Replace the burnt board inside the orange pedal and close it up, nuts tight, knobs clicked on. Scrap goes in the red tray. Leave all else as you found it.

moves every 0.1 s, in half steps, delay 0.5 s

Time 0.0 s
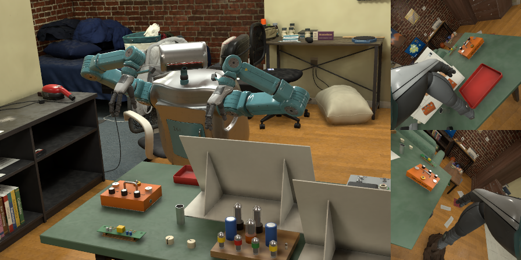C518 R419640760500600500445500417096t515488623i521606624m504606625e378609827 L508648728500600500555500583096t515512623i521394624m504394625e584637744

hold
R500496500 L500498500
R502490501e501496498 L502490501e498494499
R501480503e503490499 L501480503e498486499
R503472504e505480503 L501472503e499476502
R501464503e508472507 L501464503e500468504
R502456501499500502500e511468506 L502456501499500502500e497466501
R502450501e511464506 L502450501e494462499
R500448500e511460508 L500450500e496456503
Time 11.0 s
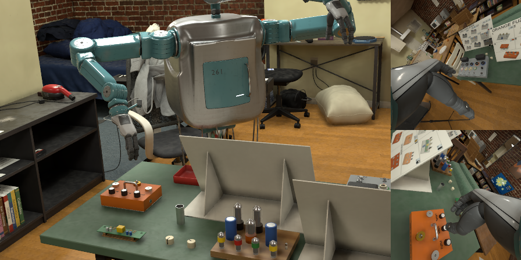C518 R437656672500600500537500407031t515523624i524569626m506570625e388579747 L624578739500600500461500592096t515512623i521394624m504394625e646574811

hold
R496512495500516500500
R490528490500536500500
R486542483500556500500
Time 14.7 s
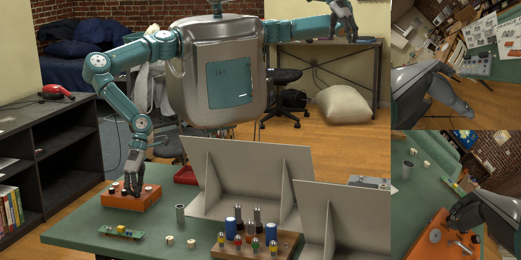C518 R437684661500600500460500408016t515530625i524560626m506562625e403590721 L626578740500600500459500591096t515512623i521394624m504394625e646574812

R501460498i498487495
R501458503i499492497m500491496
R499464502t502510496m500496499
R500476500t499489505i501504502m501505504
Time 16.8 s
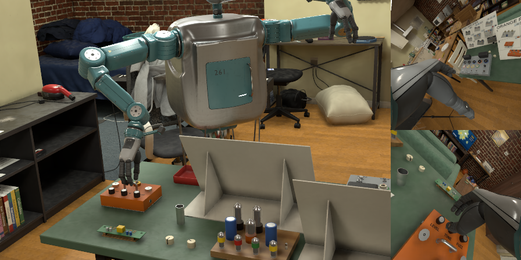C518 R434673662500600500460500408030t515524624i523569625m506570625e398586727 L626578740500600500459500591096t515512623i521394624m504394625e646574812

R515544494
R509538496
R505534498
R502528501
R500516500
hold
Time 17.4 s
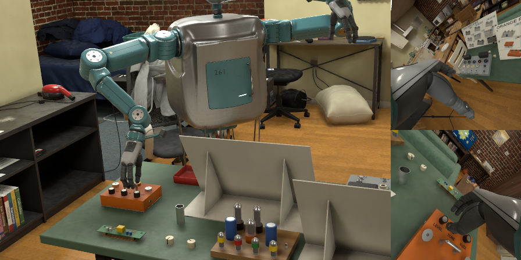C518 R435678662500600500460500408030t515524624i523569625m506570625e400587724 L626578740500600500459500591096t515512623i521394624m504394625e646574812

R500500500
hold
Rt500503500i500498500m500497500
Rt500509500i500492500m500491500
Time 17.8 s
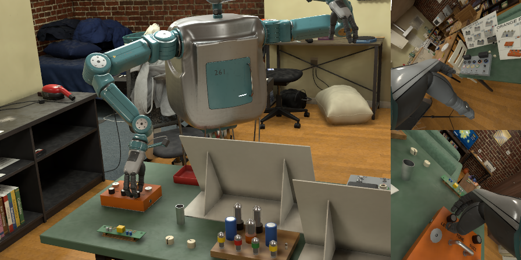C518 R436685661500600500460500408030t515524624i523569625m506570625e403591721 L626578740500600500459500591096t515512623i521394624m504394625e646574812

Rt500511500i500489500m500488500
Rt500503499i500499499m500498499
Rt501509497i500499499m500498498
Rt502518494i499496498m500495496
Rt503523491i499491497m499491495
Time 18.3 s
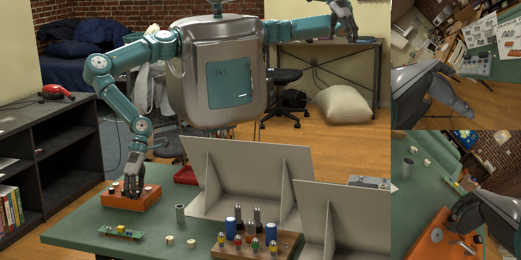C518 R436686661500600500460500408028t515526624i523568625m506568625e403591721 L626578740500600500459500591096t515512623i521394624m504394625e646574812

R499492497t502521492m499492496
R499482497t502522492i499491497m499490496
R499466497
R498458499t501518494i499492498m500491497
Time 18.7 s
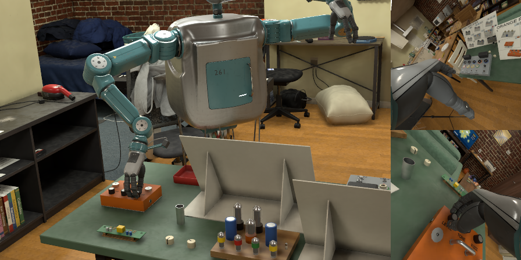C518 R436686661500600500460500408017t515531624i523563625m506562625e403591721 L626578740500600500459500591096t515512623i521394624m504394625e646574812

R500462500t501516494i499493498
R500470500t500513496i499494498m500492497
R500482500
R500494500
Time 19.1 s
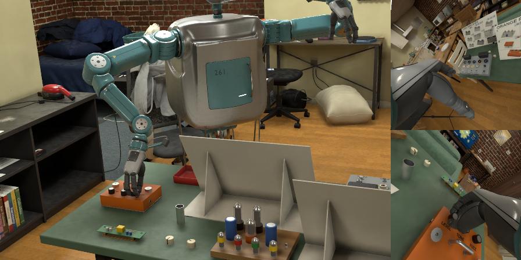C518 R436683661500600500460500408013t516534623i524561624m506562624e403590721 L626578740500600500459500591096t515512623i521394624m504394625e646574812

hold
hold
hold
R486500483
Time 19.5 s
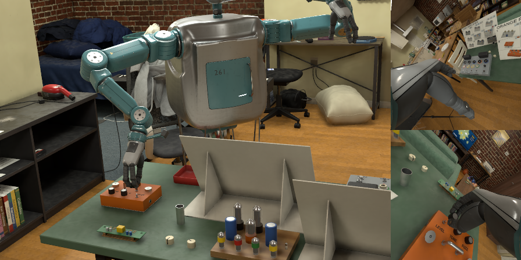C518 R436676661500600500460500408014t515533624i524561624m506562625e400587724 L626578740500600500459500591096t515512623i521394624m504394625e646574812

R472500464
R456500447
R448506437
R454524443t502515495
R466546459t502518494i498493498m500491496
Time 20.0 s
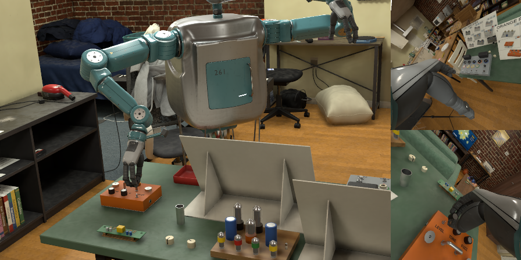C518 R436676661500600500460500408014t515533624i524561624m506562625e400587724 L626578740500600500459500591096t515512623i521394624m504394625e646574812

R482564479t502520493i498492498m500489496
R495572493t502521492i498491497m500489495e531530472
R500566500e530528475
R500554500
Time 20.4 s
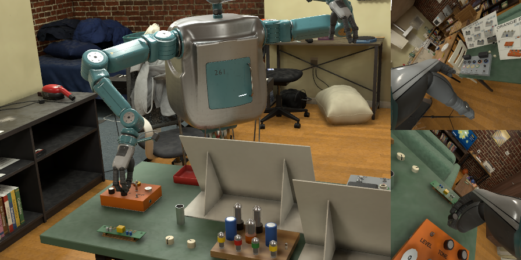C518 R427677649500600500460500408014t515533624i524561624m506562625e402588721 L626578740500600500459500591096t515512623i521394624m504394625e646574812

R499540502t502517494i499493498m499490496
R500526500t501513495i499495498m500492497
R500512500
Rm500492497
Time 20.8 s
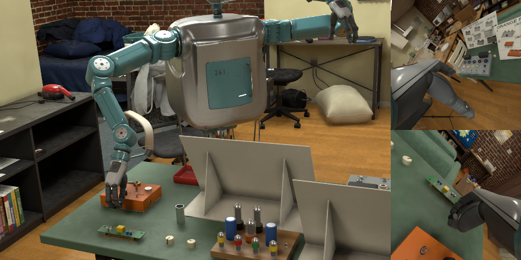C518 R423691645500600500460500408013t515534624i523561624m506562625e409594716 L626578740500600500459500591096t515512623i521394624m504394625e646574811

Rt502516494i499494498m499491496
Rt502519494i499492498m499490496
Rt502515495i499494498m500492497
R500504500500498500500t500505499i500498499m500497499
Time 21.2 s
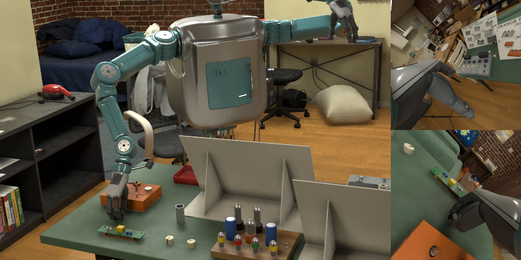C518 R423698645500600500460500408014t515533624i523561624m506562625e411598714 L626578740500600500459500591096t515512623i521394624m504394625e646574811

Rt500499500i500501500m500501500
Rt500498500i500502500m500501500
R502502501t500498500i500502500m500502500
R501498503t500497500i500502500m500502500
R499492502t500494500i500505500m500505500
R500482500500502500500t500493500i500505500m500505500
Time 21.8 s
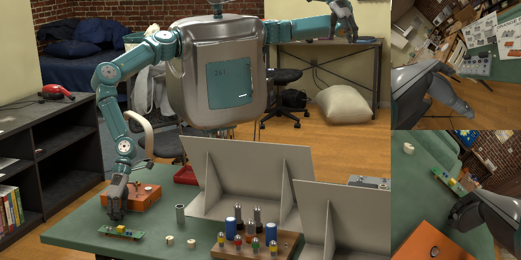C518 R423698645500600500461500408014t515533624i523562624m506563625e411598714 L626578740500600500459500591096t515512623i521394624m504394625e646574811

R500472500t501495501i500504501
R500468500
R500464500
R500448500t500499500
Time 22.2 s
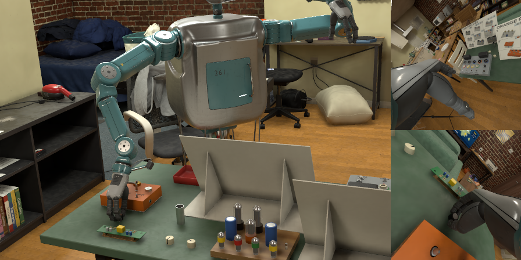C518 R423698645500600500461500408020t514530623i523565624m506566625e411597714 L626578740500600500459500591096t515512623i521394624m504394625e646574811

R500430504
R499430527i501500500
R498442554
R495468577
